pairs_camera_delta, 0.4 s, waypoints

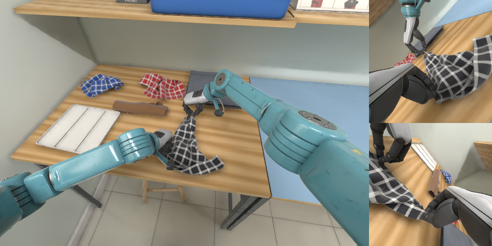R 35 -40 692, 1 53 85, -94 -29 20, 1, tips 16 41 123, 20 56 125, 5 57 124. L -68 104 599, 1 64 77, -29 74 -61, 0, tips 14 -43 123, 20 -55 125, 5 -53 124. Base. Head 9 49. Camera 1330, 0 -66 -75

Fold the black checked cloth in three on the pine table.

R: position x=+22 y=-15 z=-31 rotation rx=-4.3 ry=+5.4 rz=+7.2 grip=-1 thumb thumb_x=-1 thumb_y=+3 thumb_z=-1 index index_x=+0 index_y=-4 index_z=-2 middle middle_x=+0 middle_y=-1 middle_z=+0 | L: position x=+0 y=+0 z=+0 thumb thumb_x=+3 thumb_y=-14 thumb_z=-5 index index_x=-1 index_y=+12 index_z=-5 middle middle_x=+0 middle_y=+3 middle_z=-1 | base forward=+0 left=+0 turn_left=+0.0
